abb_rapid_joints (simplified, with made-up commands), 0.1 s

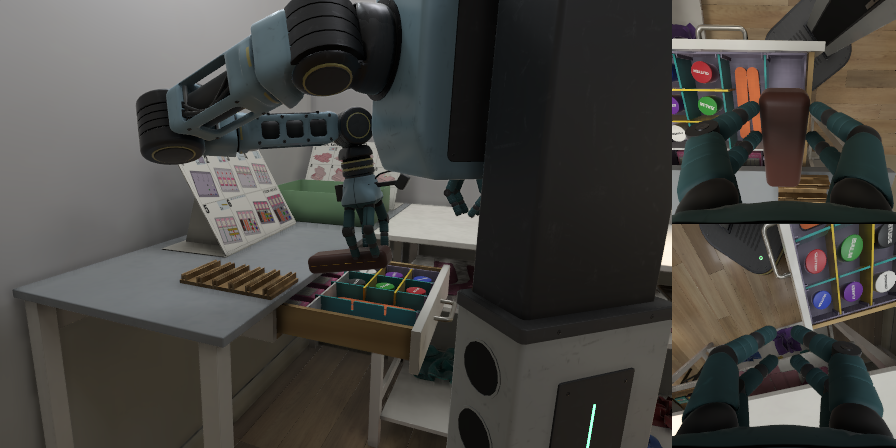R joints 51 60 -60 134 74 -100 35, 342 -194 219, -1 0 -100, 84 54 -1, 13, tips 18 -15 131, 19 15 131, -19 15 131, -19 -15 131. L joints 60 48 -84 139 71 -85 49, 252 83 175, -13 -15 -98, -77 64 0, 50, tips 19 34 131, 19 -33 131, -19 -33 131, -19 33 131. Torso joints 699. Base. Camera -451 392 384, 92 -32 -21, -32 -95 2
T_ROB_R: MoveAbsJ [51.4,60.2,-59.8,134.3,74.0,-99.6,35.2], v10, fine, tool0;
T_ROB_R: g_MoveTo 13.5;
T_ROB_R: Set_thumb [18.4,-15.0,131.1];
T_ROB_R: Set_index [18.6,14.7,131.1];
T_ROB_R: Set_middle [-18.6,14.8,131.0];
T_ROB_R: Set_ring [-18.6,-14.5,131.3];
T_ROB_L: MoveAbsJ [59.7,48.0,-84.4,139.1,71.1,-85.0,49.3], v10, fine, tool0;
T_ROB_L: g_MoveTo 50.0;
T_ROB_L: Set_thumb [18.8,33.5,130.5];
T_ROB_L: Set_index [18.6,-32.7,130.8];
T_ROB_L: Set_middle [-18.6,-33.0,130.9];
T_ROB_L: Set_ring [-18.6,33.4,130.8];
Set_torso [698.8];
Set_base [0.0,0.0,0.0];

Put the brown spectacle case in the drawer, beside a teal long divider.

T_ROB_R: g_MoveTo 13.9;
T_ROB_R: Set_thumb [18.4,-15.2,131.1];
T_ROB_R: Set_index [18.6,15.0,131.2];
T_ROB_R: Set_middle [-18.6,15.2,131.2];
T_ROB_R: Set_ring [-18.6,-14.9,131.4];
T_ROB_L: MoveAbsJ [55.5,43.9,-89.1,136.6,63.7,-82.4,51.7], v200, fine, tool0;
T_ROB_L: g_MoveTo 35.4;
T_ROB_L: Set_thumb [18.8,19.3,127.7];
T_ROB_L: Set_index [18.6,-8.7,124.8];
T_ROB_L: Set_middle [-18.6,-10.6,125.5];
T_ROB_L: Set_ring [-18.6,11.2,125.3];
Set_base [0.0,0.1,0.0];
